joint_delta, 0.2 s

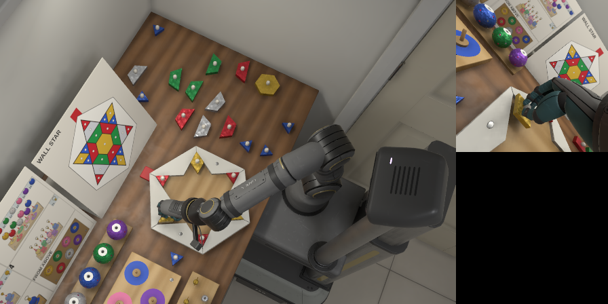R joints -35 4 17 118 -51 44 82, 381 274 50, 7 -5 -100, 100 5 6, 4, tips 13 30 104, 20 46 105, 5 48 105. Torso joints 383. Base. Camera 221 591 1461, 6 -37 -93, -90 -43 11

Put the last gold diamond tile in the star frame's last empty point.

R499509499506485491518496t500509497i499496498m500495498
